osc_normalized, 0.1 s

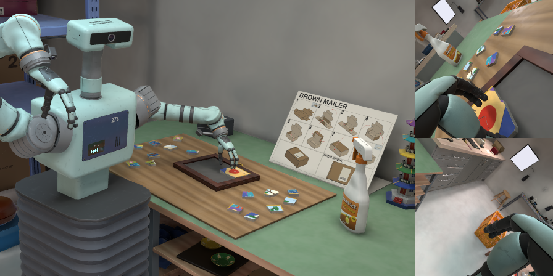R 362 -392 506, 0 0 -100, 100 0 0, 81, tips 13 -10 103, 18 89 104, 3 90 105. L 145 595 60, 9 -3 -100, -97 22 -10, 57, tips 13 -5 105, 18 -74 106, 4 -74 105. Base. Camera 1323 -1141 874, -56 76 -32, 79 61 5

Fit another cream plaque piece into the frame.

[0.000, 0.000, 0.000, 0.000, 0.000, 0.000, -1.00, 0.000, 0.000, 0.000, 0.000, 0.000, 0.000, 0.000, 0.000, 0.000, -0.019, 0.004, 0.051, 0.014, 0.041, -0.001, -0.28, 0.000, 0.000, 0.000, 0.000, 0.000, 0.000, 0.000, 0.000, 0.000, 0.000, 0.000, 0.000]
